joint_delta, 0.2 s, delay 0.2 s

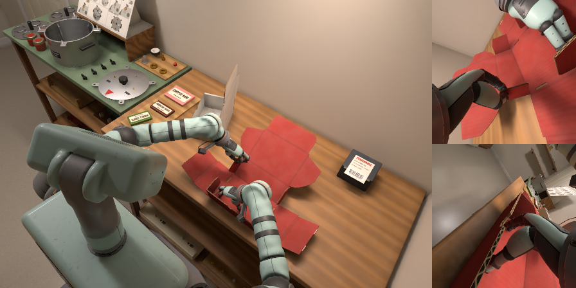R joints 41 17 -42 84 79 -77 -23, 451 27 12, 14 2 -99, 1 100 2, 81, tips 11 -9 104, 17 86 105, 3 86 104. L joints 52 36 -44 78 85 -65 -20, 574 112 75, 23 8 -97, -33 94 0, 7, tips 13 -43 99, 17 -52 103, 3 -73 105. Torso joints 324. Base. Camera -64 -301 1005, 52 42 -75, 65 -76 4

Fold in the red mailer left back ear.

R501494495479494502492499t502503501i500500501m500500501 L459529491584479497555493t507479484i500521490m500500500 B500500500
